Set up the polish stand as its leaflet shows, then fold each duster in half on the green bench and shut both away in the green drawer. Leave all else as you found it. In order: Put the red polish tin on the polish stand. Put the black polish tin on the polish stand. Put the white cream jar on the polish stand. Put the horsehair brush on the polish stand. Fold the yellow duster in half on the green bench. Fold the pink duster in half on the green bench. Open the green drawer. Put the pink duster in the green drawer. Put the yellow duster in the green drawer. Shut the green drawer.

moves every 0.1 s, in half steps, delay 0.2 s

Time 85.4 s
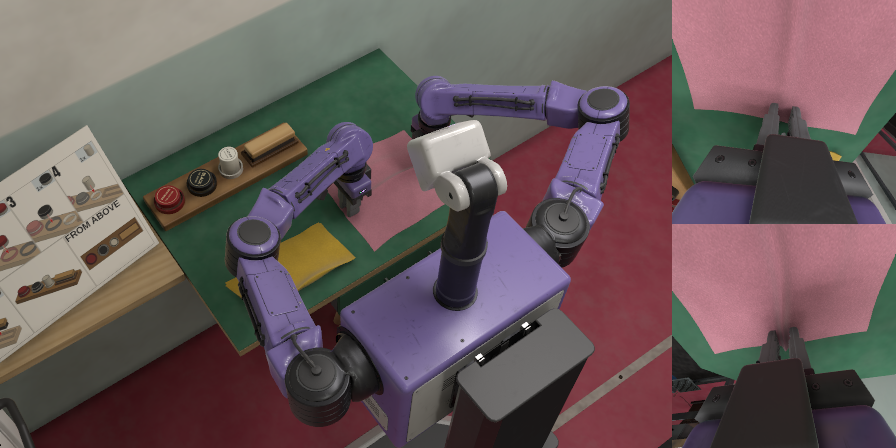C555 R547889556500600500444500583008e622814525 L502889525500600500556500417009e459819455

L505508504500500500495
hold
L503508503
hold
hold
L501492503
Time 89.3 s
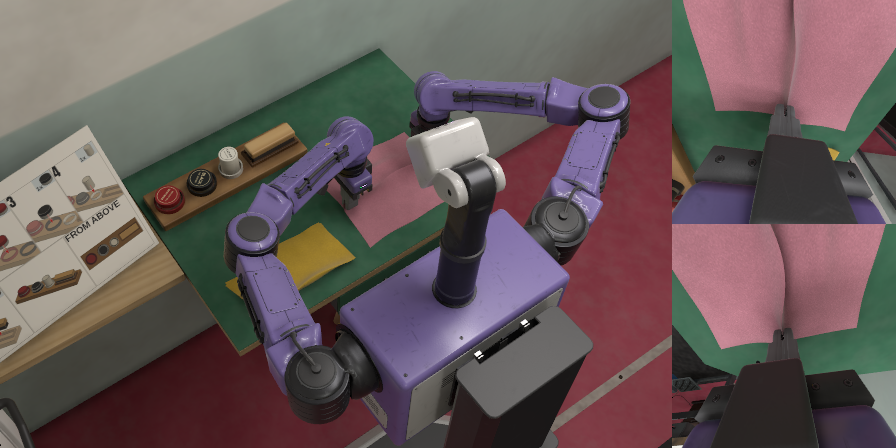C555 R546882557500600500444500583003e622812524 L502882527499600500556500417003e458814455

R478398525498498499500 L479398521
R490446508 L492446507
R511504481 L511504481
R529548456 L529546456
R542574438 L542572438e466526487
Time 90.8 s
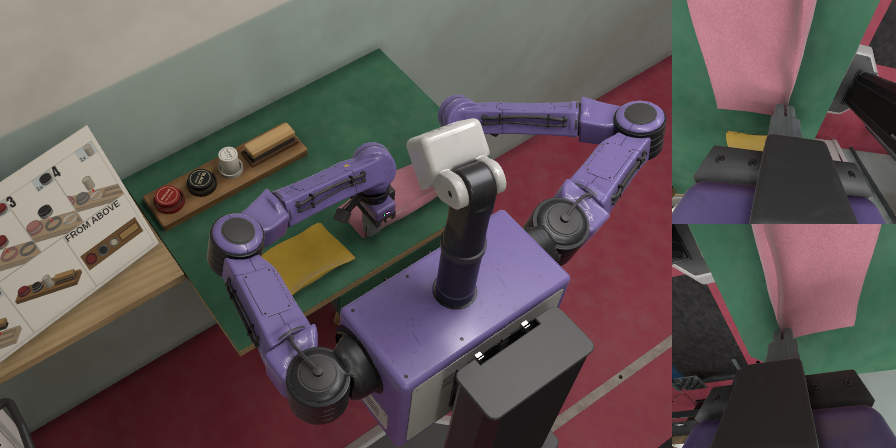C555 R559886537500600500444500583003e638815514 L514886506500600500557500418003e453813452

hold
hold
hold
R502498496500500500518 L502498496500500500517
R503496493 L505496494
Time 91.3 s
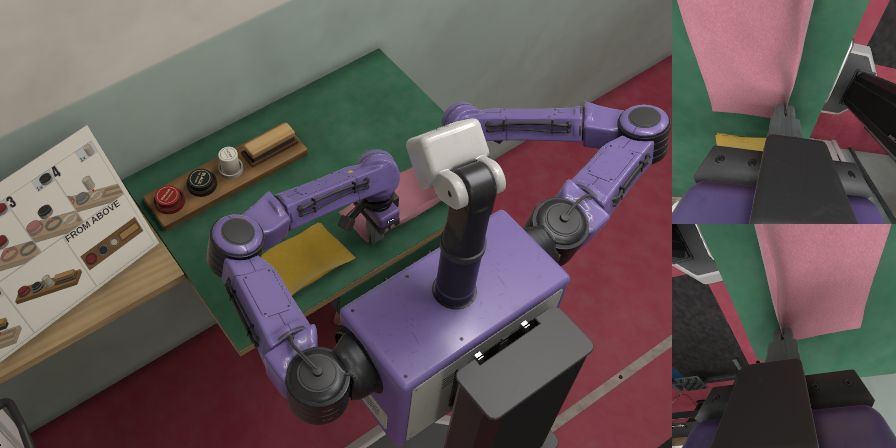C555 R559887535500600500444500583003e639815513 L515887505500600499557500418003e453814452

R511492481 L512494483
R520486472 L517488473
R520466470 L520470470
R518446475 L513450475500498500505e497468497
R510434483 L494436495503492503500e494460493
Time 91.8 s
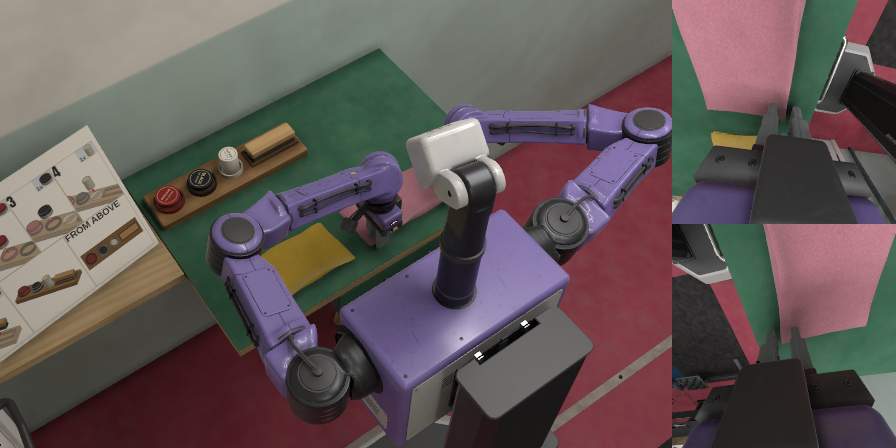C555 R562885532500600500444500583021e642816510 L517885502500600500557500418020e453811452

R507436490 L466434517507486508507e488458488
R502456495 L439450538513478510500e483460484
R501474498 L420470551518472515500e481470483
L422486550516472514500
L434496543514476513500
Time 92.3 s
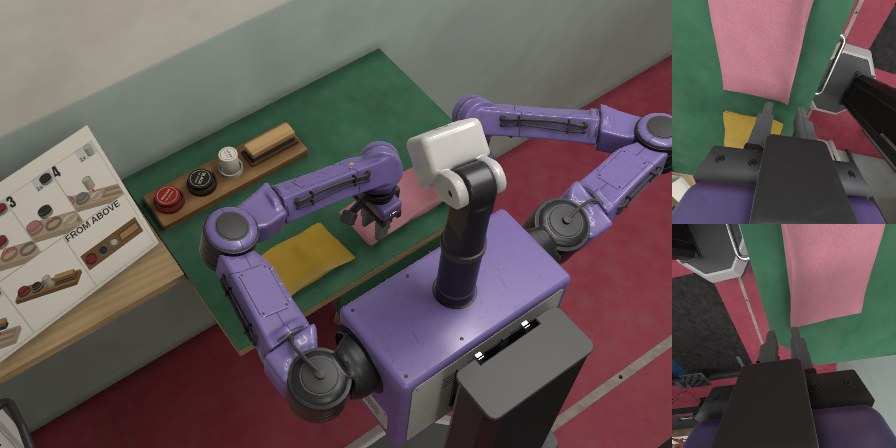C555 R563874530500600500444500583021e644815508 L511875505495600505564507424032e450804450

L457498527
L476500513505492504503
hold
hold
hold
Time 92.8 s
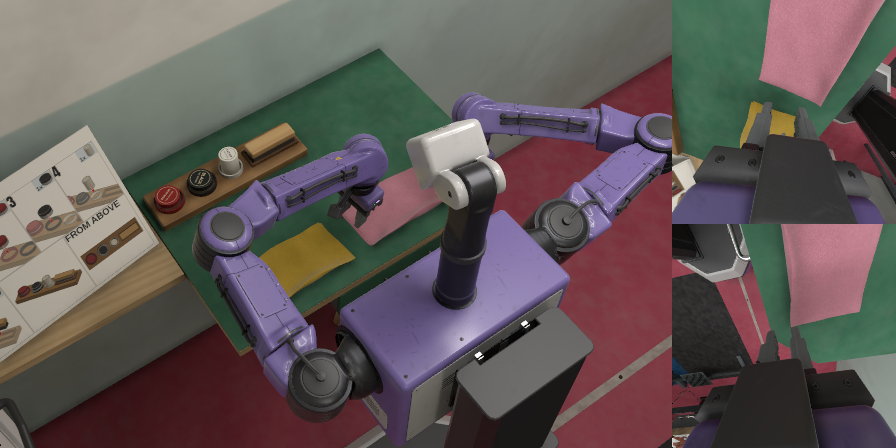C555 R563874530500600500444500583021e644815508 L503874510489599510571515431035e449802448

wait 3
B496500497
B485500487
B469501473
L507494494 B454502458
R510496491 B445503449
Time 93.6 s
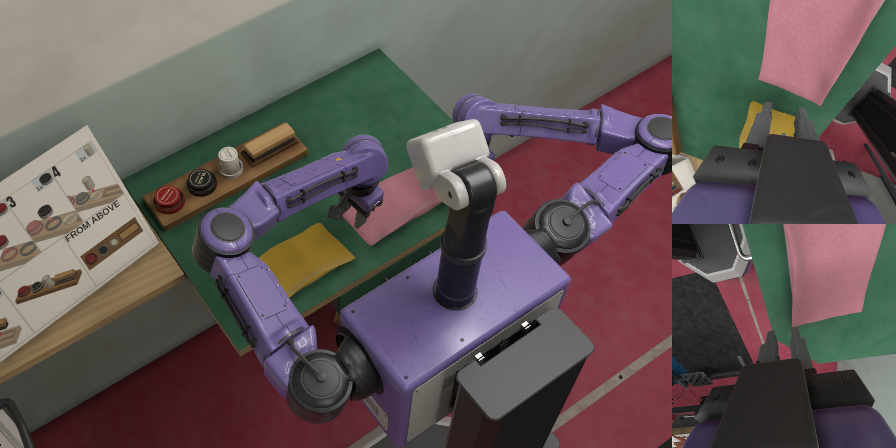C555 R566874527501600499445501583021e649815501 L505875508490599509571514431035e453802446

L508494495 B442503448
B447503453
B458502463
B473501476
hold
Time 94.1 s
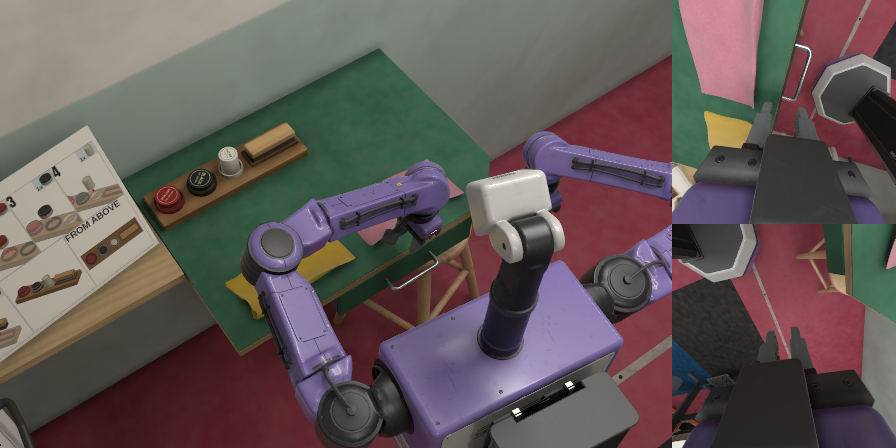C555 R599874499500600500458500591021e676815461 L536873490490599512559515420035e473802439

R490510516 L490512516
hold
hold
hold
hold
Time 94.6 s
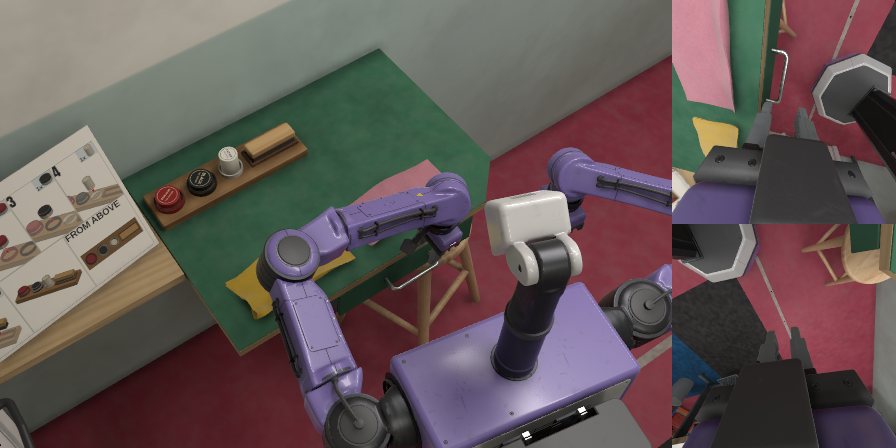C555 R603874495500600499461501592021e678815457 L540874488491599511556514419035e476803438

hold
hold
hold
R498502501
hold
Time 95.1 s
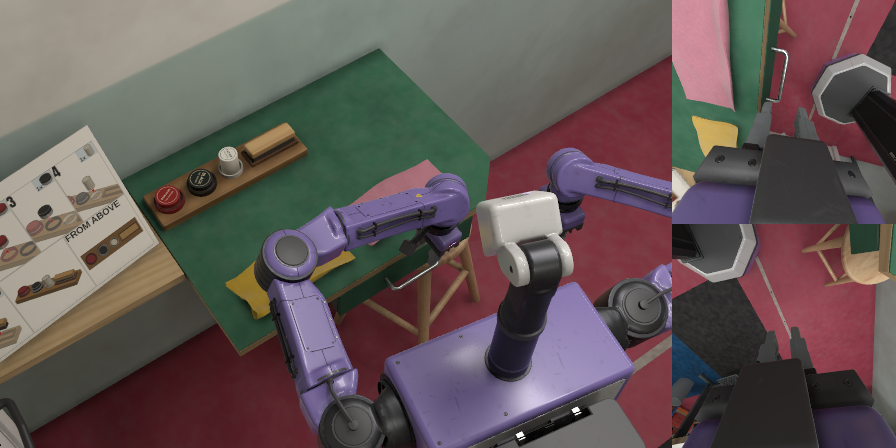C555 R604874494500600500461500592021e679816456 L541874487491599512556515419035e477802438

hold
hold
hold
L499522506
L497544512
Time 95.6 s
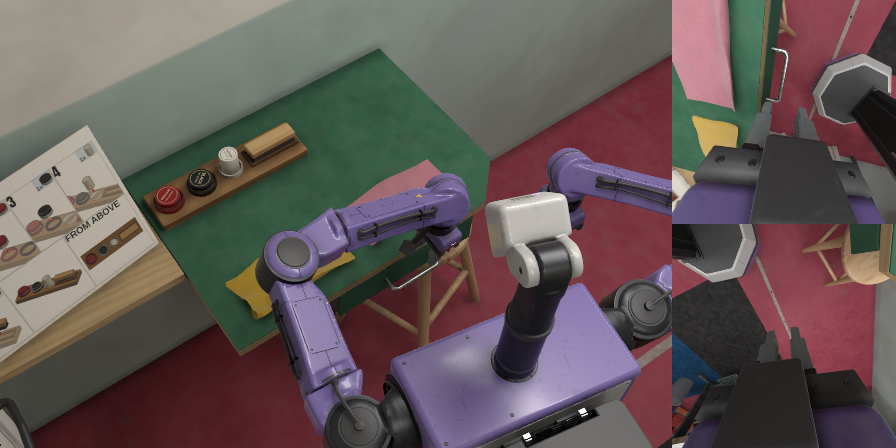C555 R603874494500600500461500592021e678815458 L540874487491599512556515419035e475803437

L496578518e499544506
L495604523e495564505
L495626523e499574506
L491634522e498580501
L489626520e497574497
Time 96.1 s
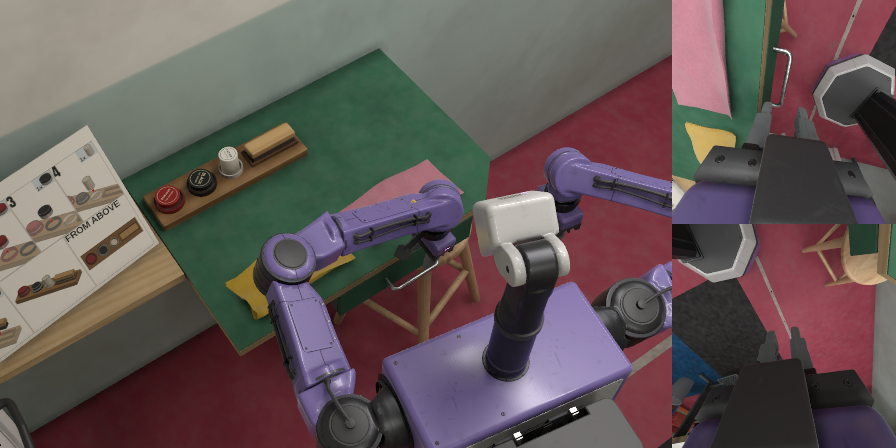C555 R603874494500600500461500592021e679816456 L538885489491599512556514419035e478811439

L488610516
L489590514
L491572510
L494548509
hold
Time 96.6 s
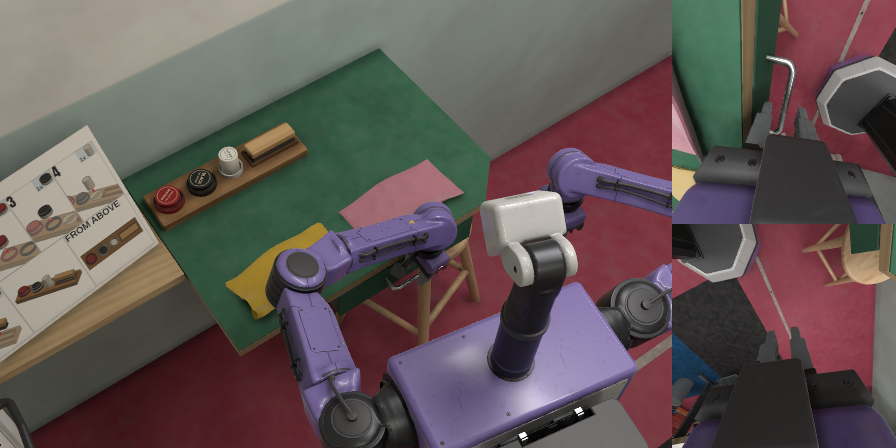C555 R604874494500600500461500592021e679815457 L537906492491599512556515419035e480823440

hold
L500506502500502498465
hold
hold
hold
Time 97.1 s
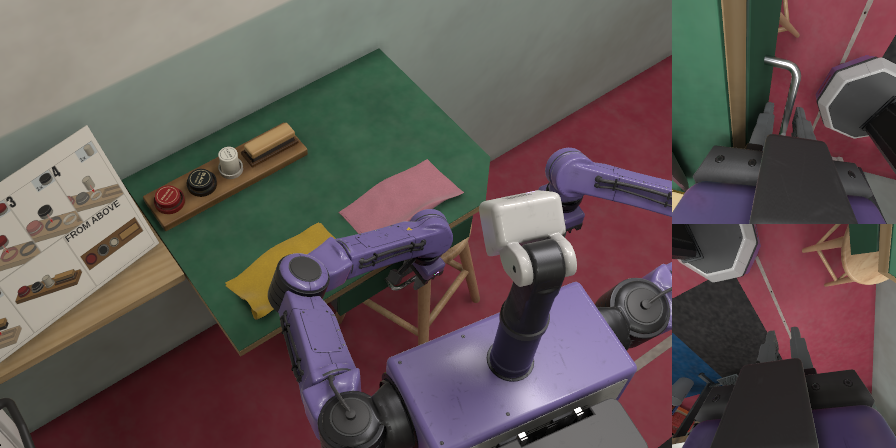C555 R603874494500600500461500592021e679815457 L537910492492599512556514419009e480824440

hold
hold
hold
L511502488
L523502470498502500500e494494499
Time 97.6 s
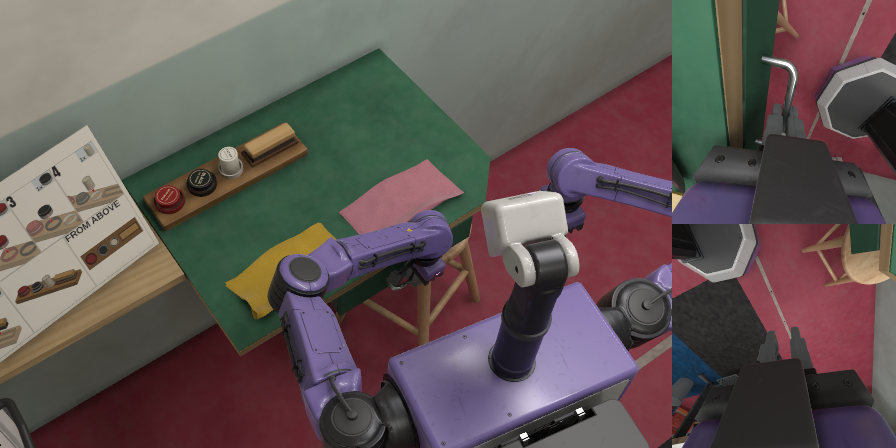C555 R604874494500600500461500592021e678815457 L536910492492599512557514419010e480824440

L542502442497502497500e500494502
L558504419493502496500e503494503
L569504405491502496500e504496501
L572504400489502495500e511496505
L575504396489502495500e515496506
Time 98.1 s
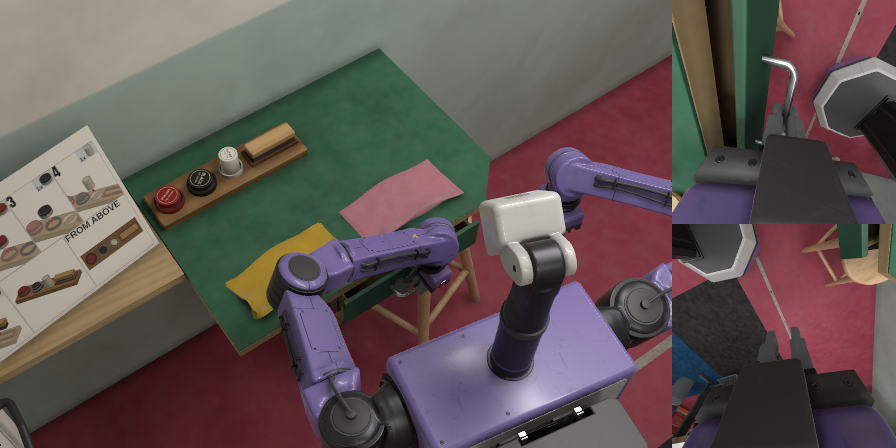C555 R603874495500600500461500592021e679816457 L542910485493599511557513419010e480823440

L575504396489502495500e517496506
L575504396489502495500e516502504
L575504396489502495500e521502505
L575504398489504493500e523506505
L572504402e525504506
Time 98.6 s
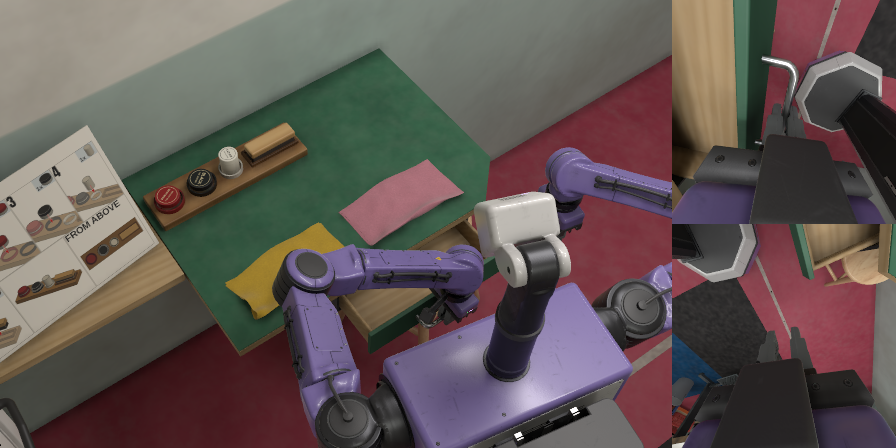C555 R603874494500600500461500592021e679816456 L555910466496600506557507418010e485823442

L563504416491504496500e526508504
L551504432493502496500
L535504455
hold
hold
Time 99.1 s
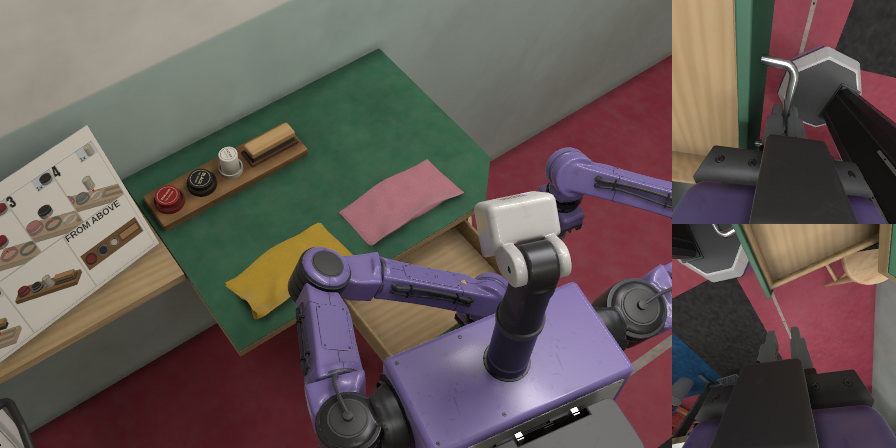C555 R603873494500600500461500592021e679815456 L566910449499600502557503418010e492823443

hold
hold
hold
L499504504500502500520
R497504505 L497502505
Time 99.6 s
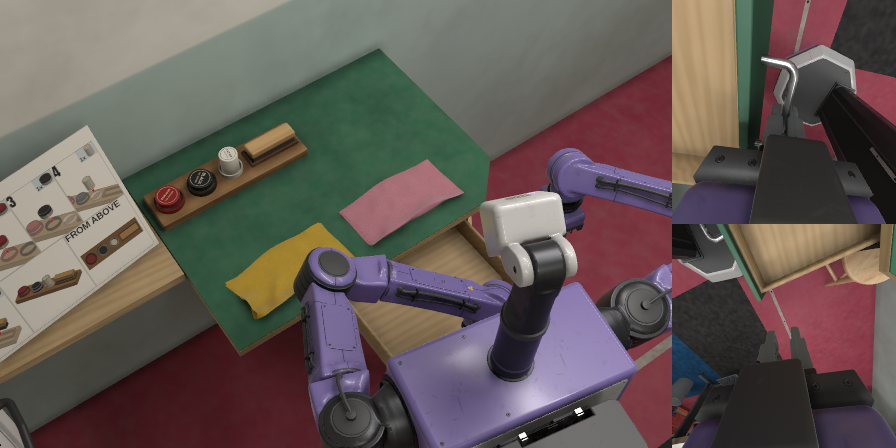C555 R604874494500600500461500592021e679815457 L568910447499600501557502418010e491823443

R489504512500498500500 L497484505501500502500
R479504520 L497460505
R469504528500496500500 L494424507e491448502
R461504536500494500503 L494398509e482438498
R453504543500494500500 L490376516e479424495
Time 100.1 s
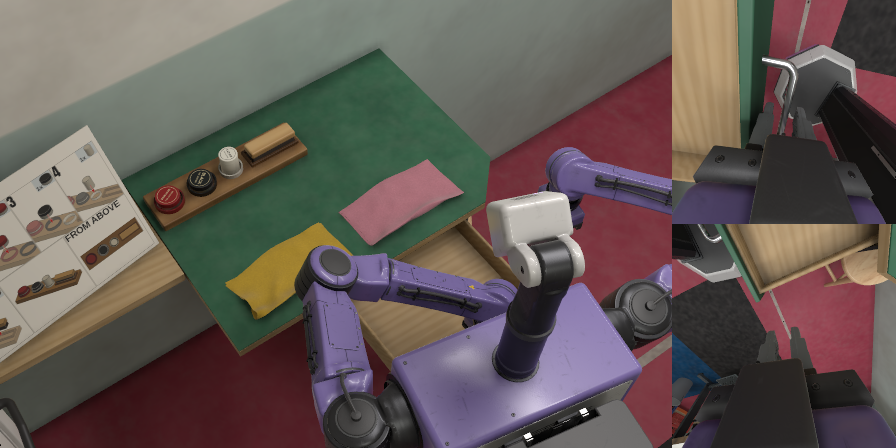C555 R602874496500600500460500592021e676814461 L568907447499600502557503418030e490820443

R446504549500492500500 L487366522e471422491
R440504554500492500500 L478364534e466420486
R436504557500490500503 L464372547e461426481
R431504558500490500500 L445396567e450448478
R431504560500490500500 L427426584498500500500
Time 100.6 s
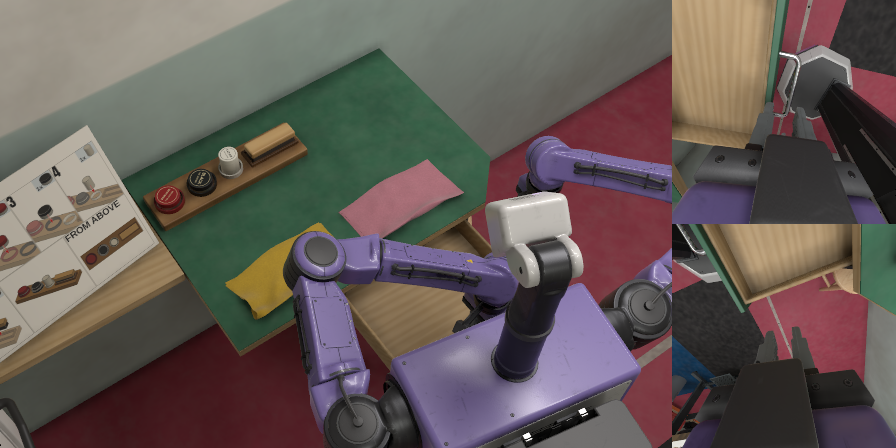C555 R593874504500600500456500590027e667811472 L565883451499600502557503418030e484806441

R430504562501490502500 L414458599
R430506562501490502503 L403484607498500500503e443510479
R432506562501490502500 L401500609e447518480
R435506561500492502500 L401510609e457526484
R439504562500492500500 L403512609e462524485
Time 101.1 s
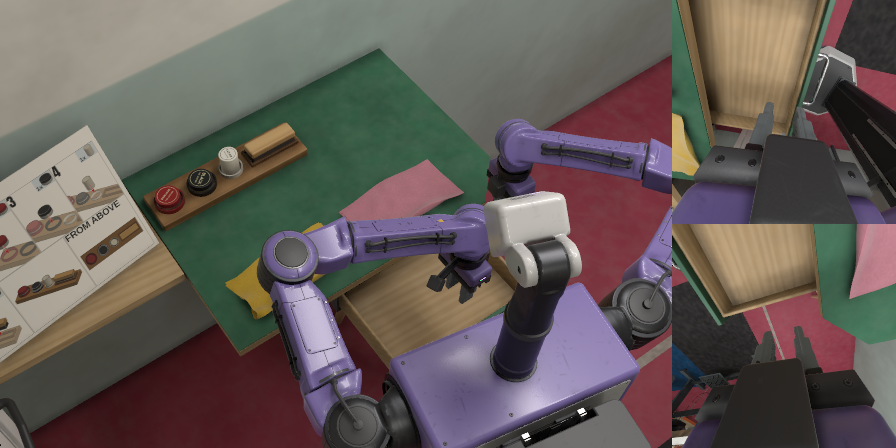C555 R579874515501600500450501587030e654808482 L551871467499600502557502418030e473804437

R441504560501492502503 L407512610500498502500e466528486
R446504557501490502500 L407512610e468532486
R445506553501490502500 L405512609e478528491
R446504549 L401512607500498500500e481528492
R451504542502494500500 L405512599e489526495
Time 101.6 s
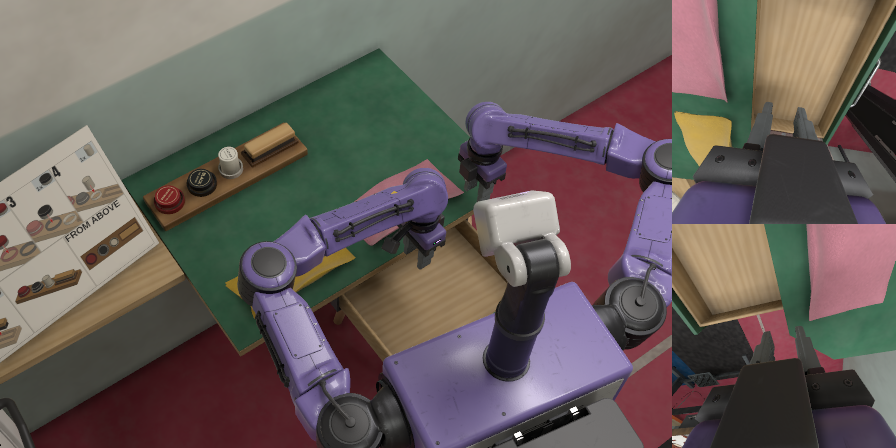C555 R567875526500600499445501584033e641809488 L532873487499600501558501418033e469809435

R461504534502494500500 L421510582
R473504529 L442508565
R483502519 L466506541
L482504523
L494504509500500500500
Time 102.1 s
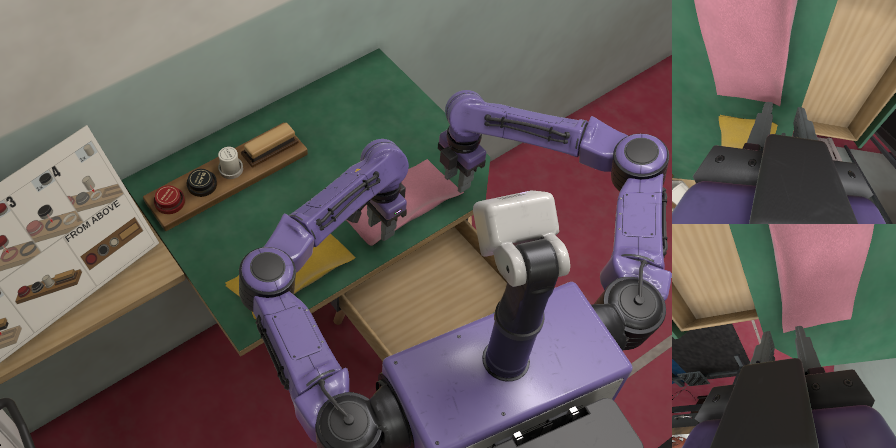C555 R559875533500600500442500581033e631809491 L516874503500600500558500419033e470813436

L499502504
L501502502
hold
hold
hold
hold
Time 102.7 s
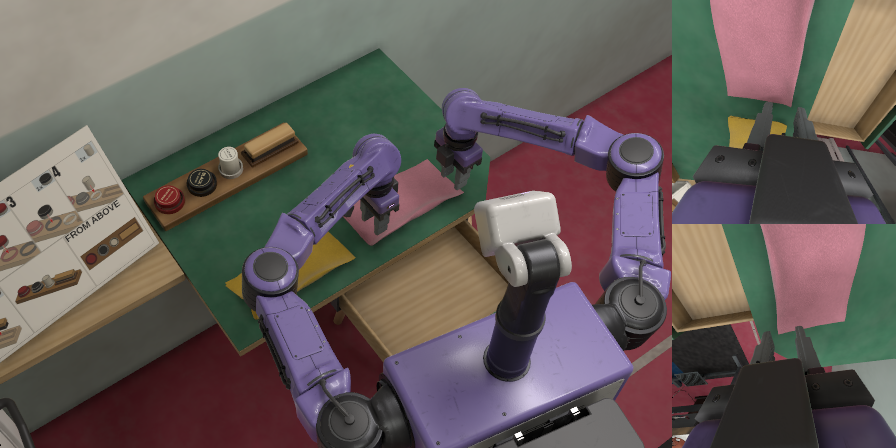C555 R558875534500600500442500581033e631809491 L514875505500600500558500419033e470813436

R501504502
R503506503 L503504503
L505504503
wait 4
R508518502501500502500 L502518499501500502500
R514536501503498503500 L503536495503500503500
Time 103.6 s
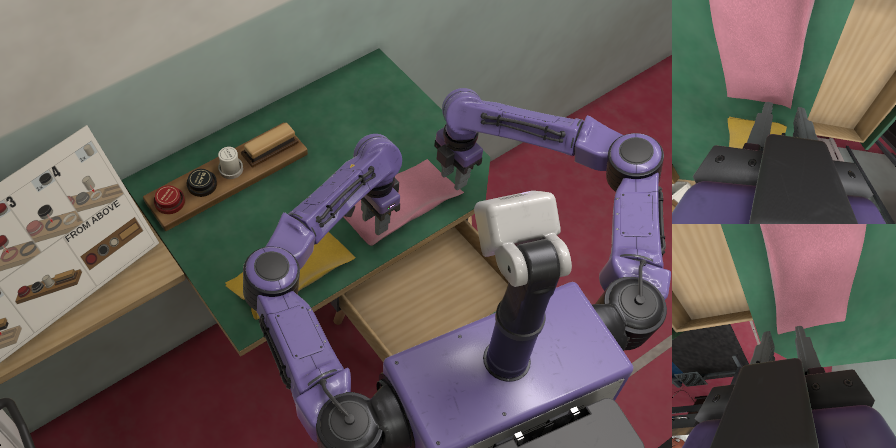C555 R558875534500600500442500581033e631809491 L515875505500600500558500419033e471813437

R521554499505498505500e519526498 L506556491507500506500e476526488
R523564497507498506500 L507566489509500506500e478532489
R519560498 L508562492
R515552499505500503500 L506552493
R508542500 L503542497
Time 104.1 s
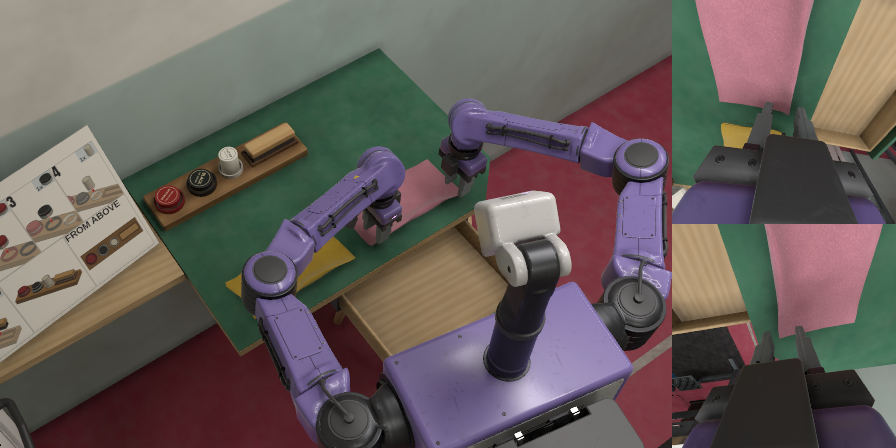C555 R561884534498600503441496581033e635814490 L516884504497600504558505419033e469817436

R504534501501500502493 L500536500502498500493
R501524502 L499526504
R499516506500500500490 L498514508500500500484
R496508509500500500500 L496508509500500500500
R495510511498500500491 L495508511498500500492
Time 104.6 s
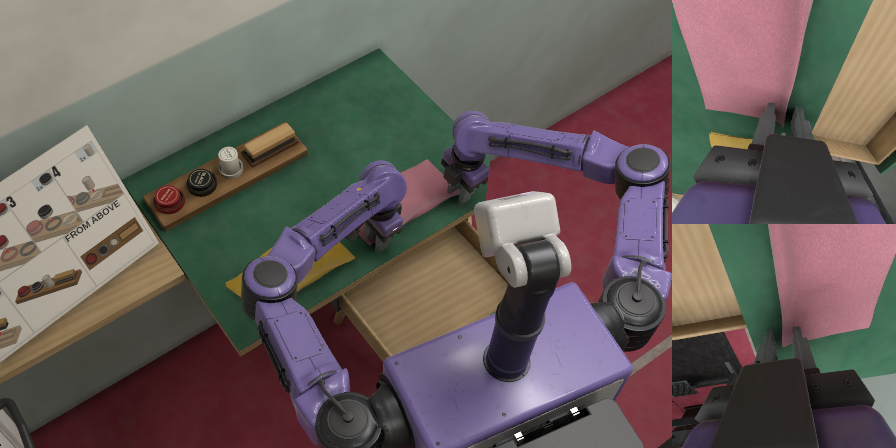C555 R562889534496600505441494581017e636816490 L515889504496600505559507419017e469820436

R493510513 L493508513
R495510513498500500495 L495508513500500500495
R493510515 L493510515
R493510515 L492510517
hold
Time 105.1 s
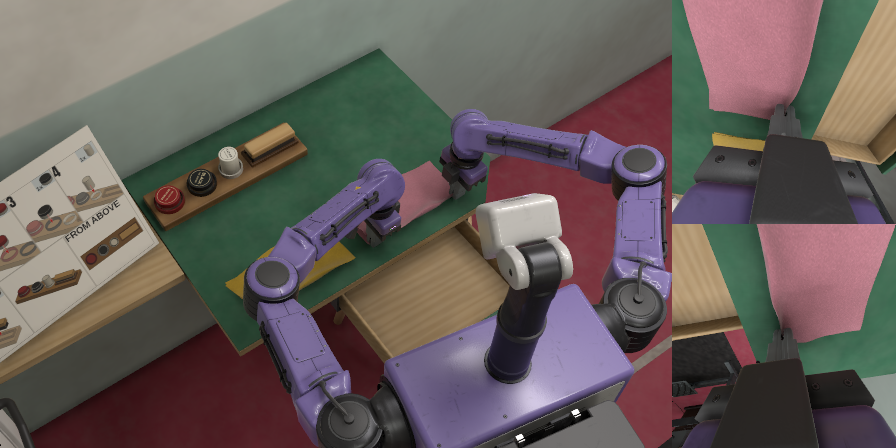C555 R561889535496600504441494581002e633816491 L515889505497600505559506419003e470820436

hold
L496508509
R498510508
hold
hold
R499484504 L499482506498502500500e485496493
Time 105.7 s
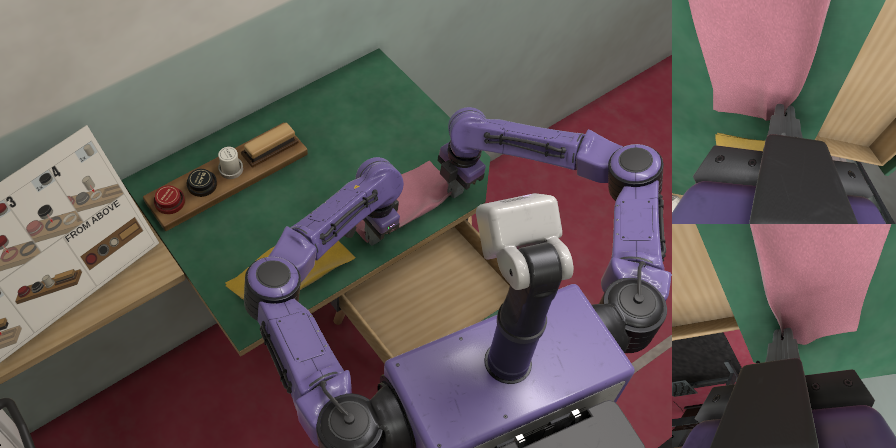C555 R560889536497600504441495581002e632816491 L514889505497600506559507419003e470820436

R499456504498502500500 L501454504e483482492
R499414504497502497500 L501414506497504497500e483462494
R498380501495504497500e484444500 L501380502495504497500e485444494
R498360491493506494500e482438500 L502360492493504496500e484432488
R496360472493506494500 L500360475491504496500e477426482
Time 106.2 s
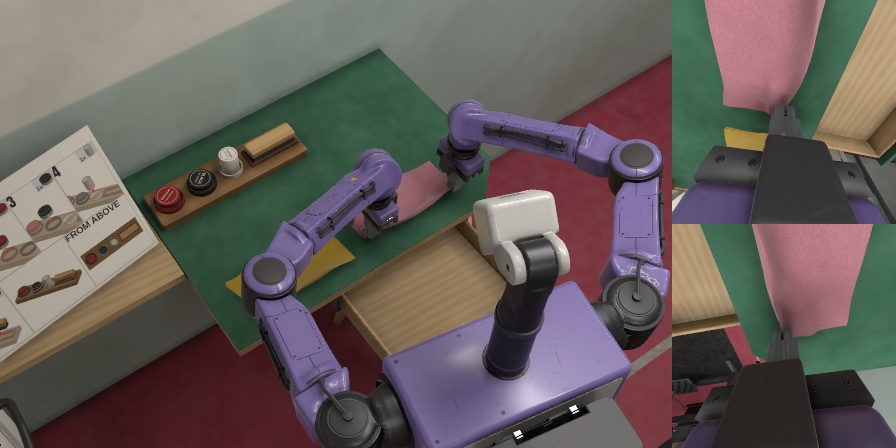C555 R559879537497600503442496581002e632812491 L514879506498600504557505418003e469816436

R498386438 L500386438e452434466
R499420399495500497500 L501420400e426444446
R502458369 L504456367e409458430
R502492357 L505490355e408476425
R505546382 L505542380496498499500e424512439
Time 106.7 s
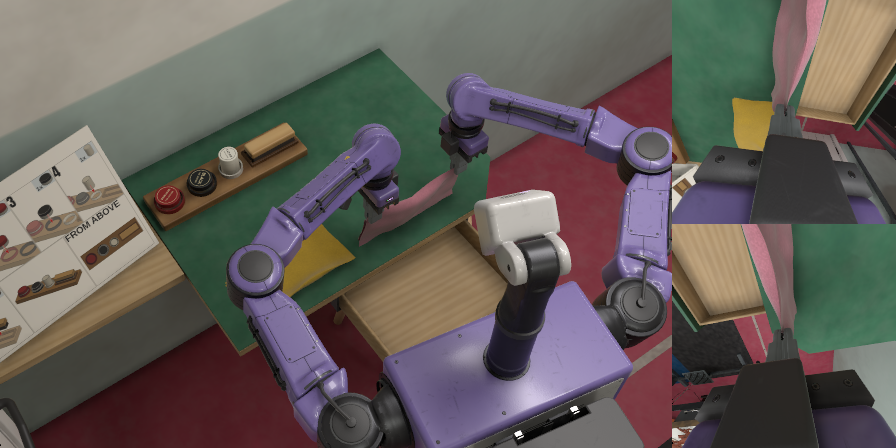C555 R558858525499600501444499583002e636802489 L514859495500600502556502417003e462803430

R504596419 L505592415e447540461
R506634456 L505632454e466570480
R508652475 L506650475e478578489
R516646475e492546508 L514648476e485580492
R525634463e508550502 L525636463e490574491
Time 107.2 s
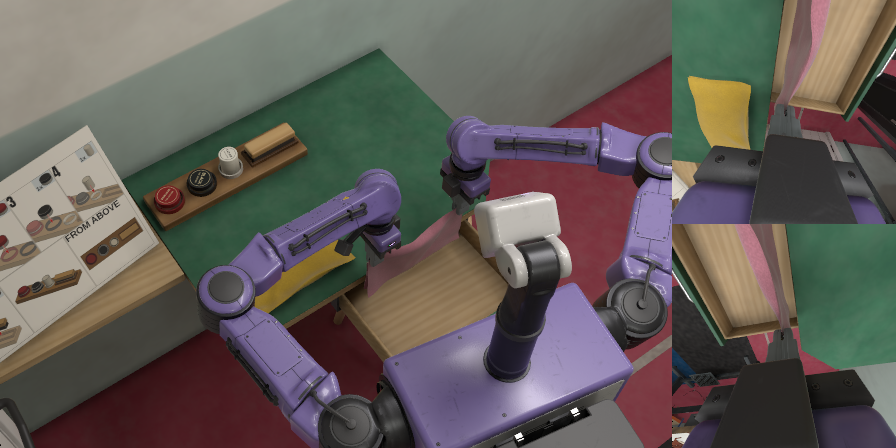C555 R559874509501600499443501582002e641807488 L514873478500600500557500418003e453810424

R537618447e517544496 L537620447e494564492
R546608435e527544490 L545608437e497558493
R551600430e529540488 L551600430e499552494
R552594428 L553594430e501552494
R548582433 L548584433e503548495
